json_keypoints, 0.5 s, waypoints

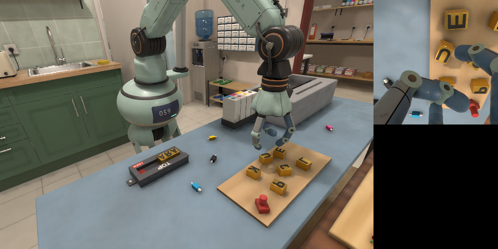R 556 26 74, -2 0 -100, 89 -45 -2, 48, tips 0 29 102, 30 17 146, -29 17 147. Base. Camera 802 -419 371, -73 52 -45, 61 79 -7
{"arm": {"points": [557.9, 25.6, 194.1, 525.4, 41.3, 74.7, 586.4, 10.3, 73.6], "thumb": [0.0, 28.6, 102.1], "index": [29.6, 16.7, 146.4], "middle": [-29.4, 17.0, 146.8]}, "base": [0.0, 0.0, 0.000]}

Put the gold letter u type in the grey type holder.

{"arm": {"points": [557.2, 25.4, 155.8, 526.1, 41.0, 36.0, 587.1, 10.3, 35.6], "thumb": [0.0, 28.5, 101.7], "index": [30.3, 16.9, 146.1], "middle": [-29.3, 17.0, 146.9]}, "base": [-0.1, 0.1, 0.000]}
